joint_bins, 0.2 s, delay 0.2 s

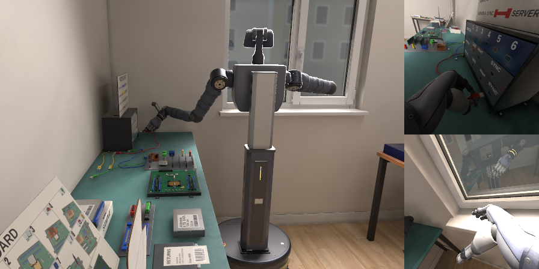R joints 64 66 -74 132 57 -30 90, 450 -72 280, -7 82 -57, 100 9 0, 96, tips 15 -12 123, 21 106 124, 4 106 125, -13 107 122, -28 104 102. L joints 30 20 41 57 -64 -96 147, 344 713 56, -6 71 -70, 100 3 -5, 2, tips 17 -34 124, 17 -58 125, 7 -45 63, -10 -43 56, -22 -42 50. Torso joints 788. Base. Camera -1807 424 577, 97 -5 -25, -5 -100 1

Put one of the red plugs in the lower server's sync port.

128 128 128 128 128 128 128 255 128 128 128 128 128 128 128 128 128 128 128 128 128 128 128 131 131 130 124 130 130 131 0 128 128 128 128 128 128 128 128 128 128 128 128 128 128 128 128 128 128 128
